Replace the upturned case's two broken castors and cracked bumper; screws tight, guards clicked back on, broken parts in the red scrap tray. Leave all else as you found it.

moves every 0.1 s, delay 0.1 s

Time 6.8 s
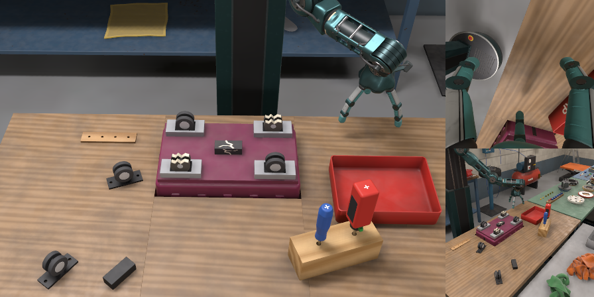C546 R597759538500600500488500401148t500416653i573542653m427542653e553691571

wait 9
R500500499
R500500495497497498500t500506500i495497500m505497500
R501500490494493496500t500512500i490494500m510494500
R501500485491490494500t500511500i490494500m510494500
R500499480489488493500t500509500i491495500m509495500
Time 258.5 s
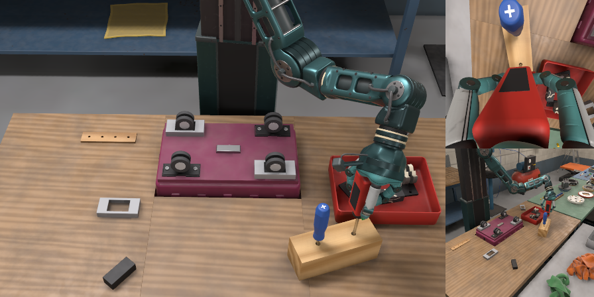C546 R573732435492600495533507594031t500470651i525514650m489506647e538690500

R499522501i453468455m535477463
R500512500i453468455m535477463
R500504500i453468455m535477463
Ri453468455m535477463
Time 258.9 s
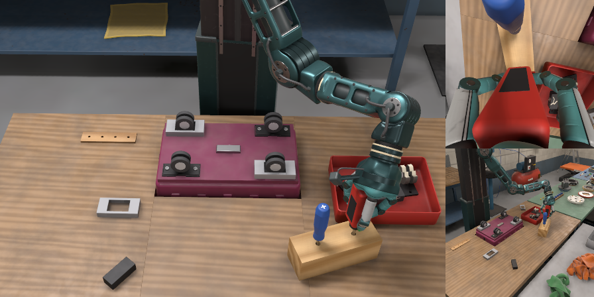C546 R573741435492600495533507594031t500470651i525514650m489506647e537691502

Ri453468455m535477463
Rt500546471i453470457m534478466
R500499501500499499500t500525489i474482485m519488486
Rt500499500i499500500m501500500
R500499500i501500500m499500500
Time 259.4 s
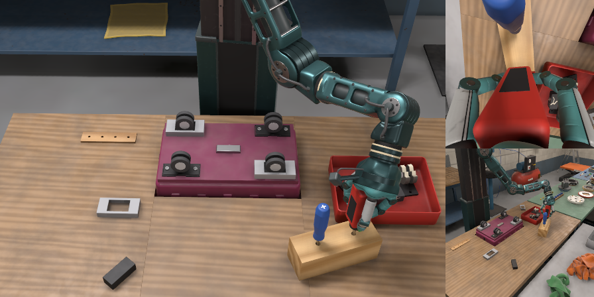C546 R573741435493600495533507594032t500469651i525515650m489506647e537691502

Rt500499500m499500500
Rt500499500i500500499m499501500
Rt500498500i501501500m498501500
R500492500t500490501i509505501m485509503
R500480501t500484501i516509501m475514504
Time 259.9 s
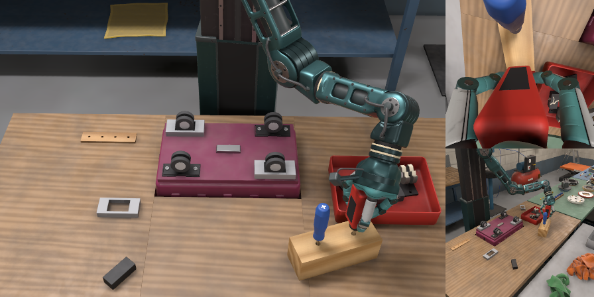C546 R573741435493600495533507594038t500465651i528516651m487508648e537691502

R500468501t500486500i514508501m475514503
R500460500t500493500i508504501m483510502
R498456500t500499500
R494456501501501501500
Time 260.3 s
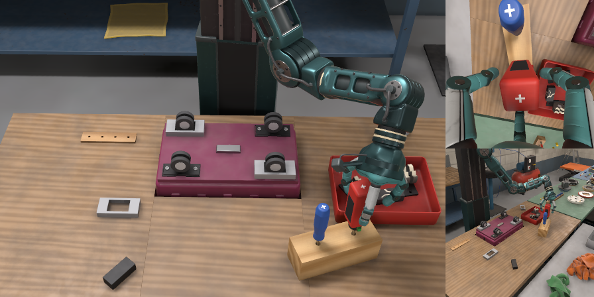C546 R573729435493600495533507594079t500450652i542524652m461522652e538690500

R482462504
R465470508
R453476510
R449478511
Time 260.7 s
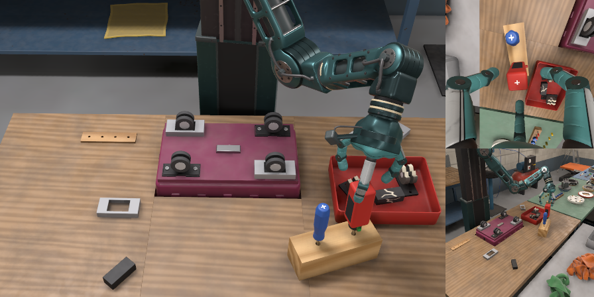C546 R566712437493600495533507594082t500450652i543525653m458524653e537690499

R449480511
R449483511
R450490511500502501500
R451499511500505500500
